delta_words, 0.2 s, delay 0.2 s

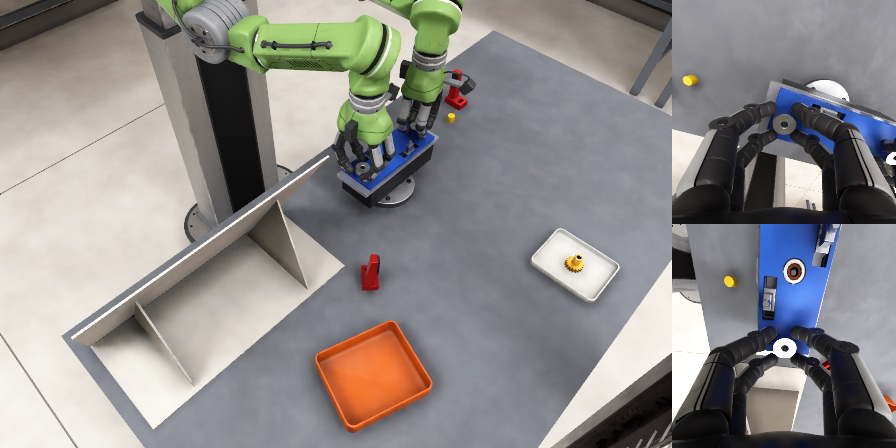R 53 708 673, 0 100 0, 80 0 -59, 14, tips 19 -15 147, 18 15 147, -18 15 147, -18 -15 147. L 167 709 786, 0 100 0, -46 0 -89, 15, tips 18 15 147, 18 -16 147, -18 -15 147, -18 16 146. Base. Camera 828, 0 80 60, 100 -1 0

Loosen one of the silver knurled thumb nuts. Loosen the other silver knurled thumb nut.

R near 1 cw 39 close 1i500500500m500500500r500500500 L down 1 cw 39 open 1t500501500i500500500m500500500r500500500 B500500500
